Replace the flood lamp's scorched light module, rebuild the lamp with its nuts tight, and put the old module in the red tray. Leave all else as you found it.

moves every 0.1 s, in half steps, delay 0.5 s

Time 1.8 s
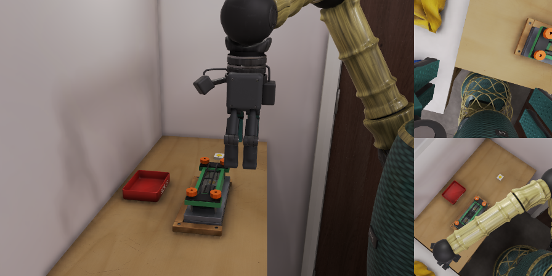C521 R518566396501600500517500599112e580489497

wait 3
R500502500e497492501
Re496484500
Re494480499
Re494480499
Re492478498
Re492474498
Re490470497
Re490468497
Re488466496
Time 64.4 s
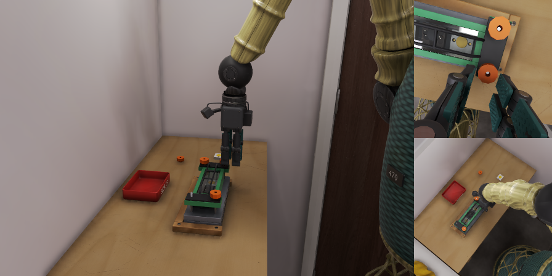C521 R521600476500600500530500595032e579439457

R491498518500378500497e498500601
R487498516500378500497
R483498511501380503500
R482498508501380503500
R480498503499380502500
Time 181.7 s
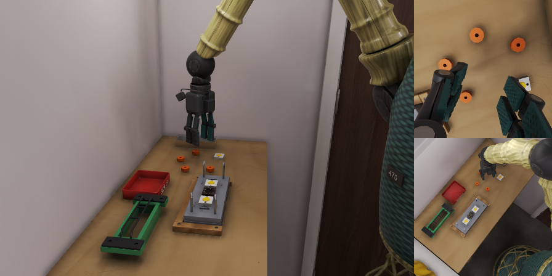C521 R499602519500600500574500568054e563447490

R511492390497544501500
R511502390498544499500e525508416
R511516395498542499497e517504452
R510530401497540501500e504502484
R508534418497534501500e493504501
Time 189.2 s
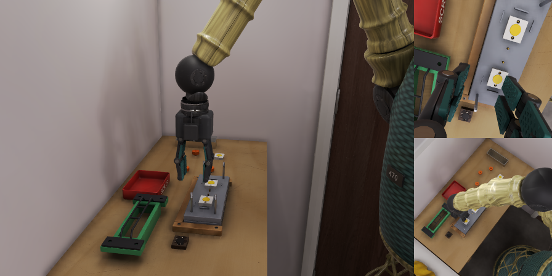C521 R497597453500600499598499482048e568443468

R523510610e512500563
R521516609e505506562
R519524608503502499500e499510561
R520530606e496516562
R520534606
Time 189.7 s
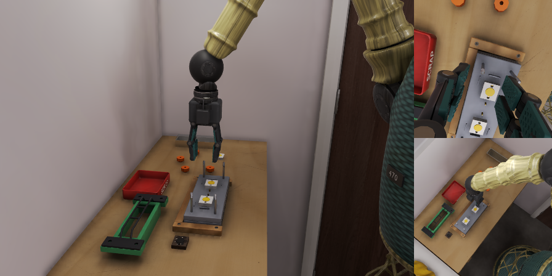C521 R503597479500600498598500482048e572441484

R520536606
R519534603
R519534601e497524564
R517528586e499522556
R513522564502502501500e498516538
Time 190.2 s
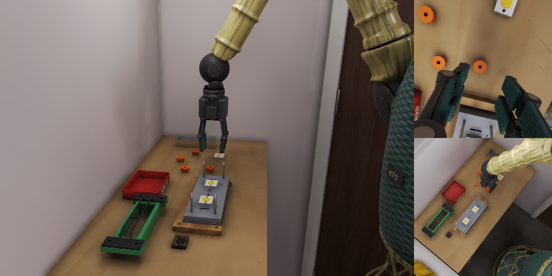C521 R510603508500600498598499481048e574443503

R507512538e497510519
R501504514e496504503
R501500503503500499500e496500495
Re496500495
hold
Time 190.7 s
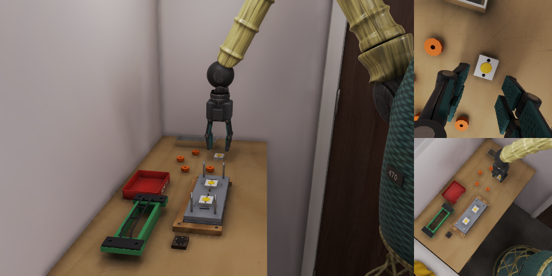C521 R515612533500600498598500481048e574450521

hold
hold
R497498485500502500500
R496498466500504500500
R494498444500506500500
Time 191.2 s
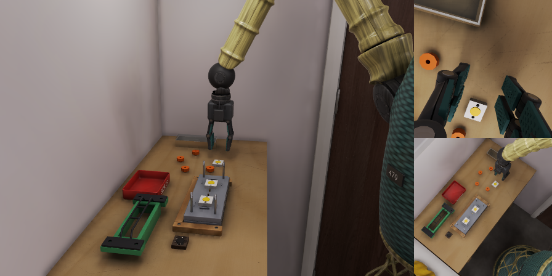C521 R516613537500600499598500480048e574451524

R494498431500508500500
R496500439500506500500
R497500455500504500500
R498500478
hold
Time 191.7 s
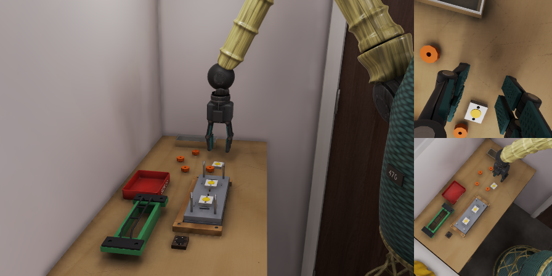C521 R515613530500600499597500477048e572450519

hold
R499500493
R499500486
R500498484500502500500
R499498486
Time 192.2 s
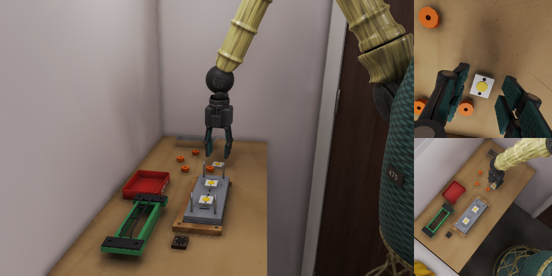C521 R514613520500600500597500474048e568449511

R500498491
R500500496
hold
hold
R500516500
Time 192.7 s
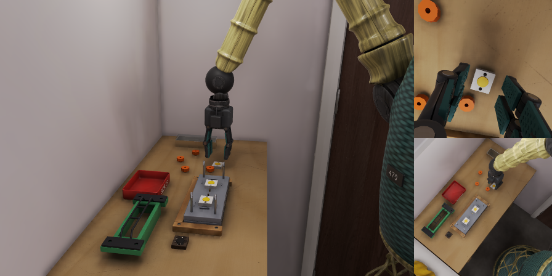C521 R514613518500600500596500473048e568448509

R500530500
R500536500
R501530498e481518515
R501516498e491512513
R502504501499500502479e497504505
R500498500
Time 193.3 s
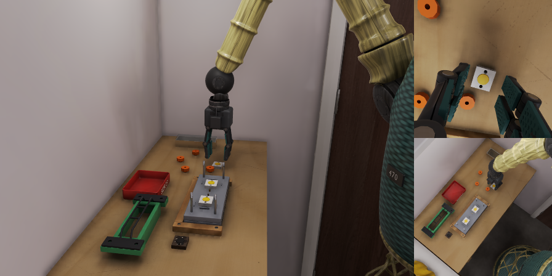C521 R514615517500600500596500473048e565450509

hold
hold
hold
R501500498500500500493
hold
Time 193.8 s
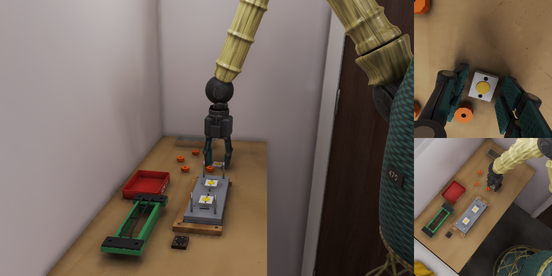C521 R514620517500600499596500473040e562453511

R500500500500500500504
hold
hold
hold
hold
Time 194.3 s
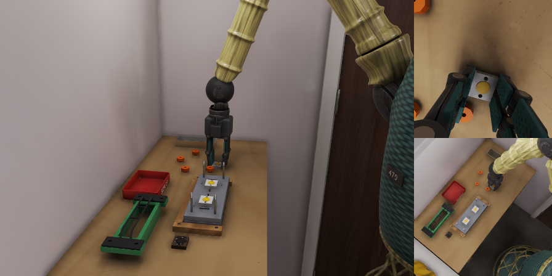C521 R514620517500600499596500473032e562453511

R501484498
R501470494
R500458479500498500500
R495452463
R493448442501498498500
R491448425501496498500e531470451
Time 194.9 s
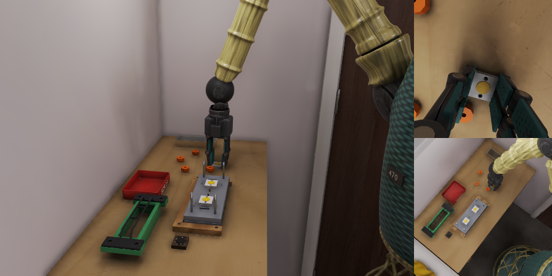C521 R514620517500600499596500473032e562453511

R490446413500494500500
R490446408
R490454408498496499500
R488466412498496499500
R490480429498496499500
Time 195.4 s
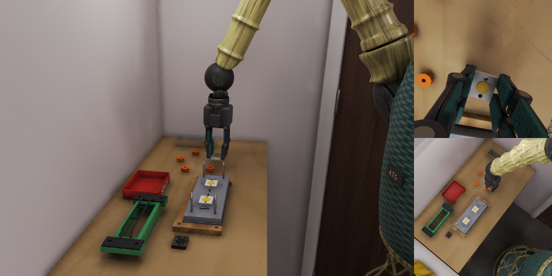C521 R512607505500600500597500475032e571444500

R493492446e501498482
R495500454497498501500
R493506453499498502500
R492520439500496500500
R491534423500496500500
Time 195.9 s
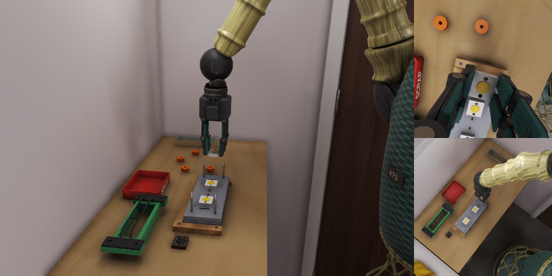C521 R509597484500600500598500479032e576439487

R491546423500496500500
R491550432497496501500
R495540450
R496526469e475516487
R499512486e488508498
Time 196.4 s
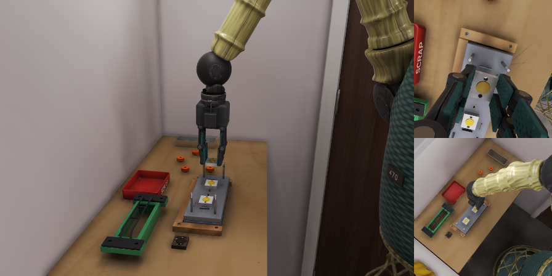C521 R507600468500600500598500482032e571441475

R500504496500498500500e495502502
Re501500503
R500498500
hold
R500502500
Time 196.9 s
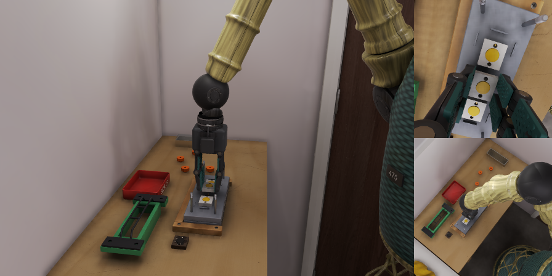C521 R505609456500600499599500484032e563446468

R500508500500502500500
R500512500
R500512500
R501510498
R501510498
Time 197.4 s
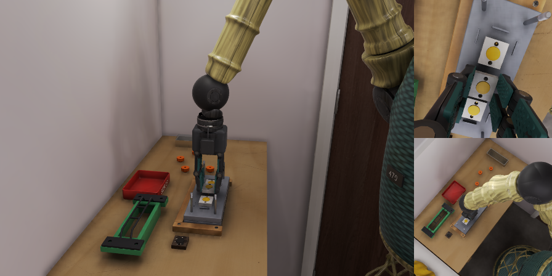C521 R505609456500600499599500484032e563446468

hold
R500500500
hold
hold
hold
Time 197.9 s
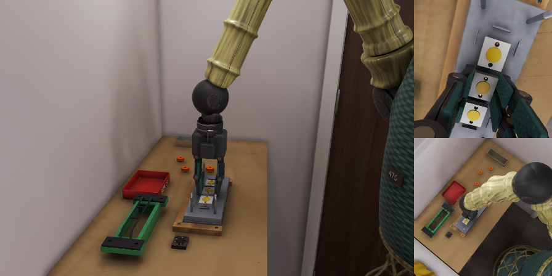C521 R505612456500600499599500484032e561448467

hold
hold
R500500500500500500510
R500500500500500500508
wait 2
R501494498
R502478501
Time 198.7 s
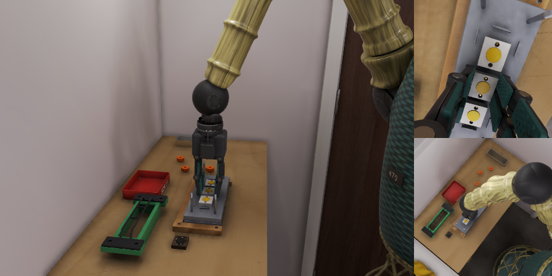C521 R505612456500600499599500484032e561448467

R500464509500496500509
R499452527500488500500
R497448548500480500522
R497452573500470500500
R495462590502464501507e531488598
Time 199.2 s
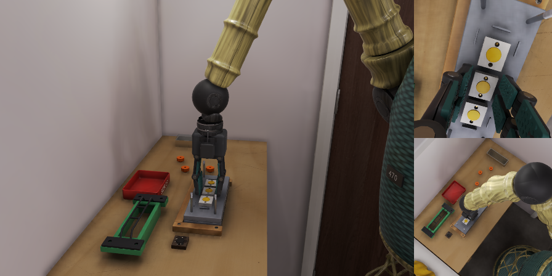C521 R505610456500600499599500484040e562447468

R494478601502460501500e523498605
R492494604501458498500e512508604
R492506604503456499500e507516601
R493512603502456501500e506522599
R494516604502456501500e506526599
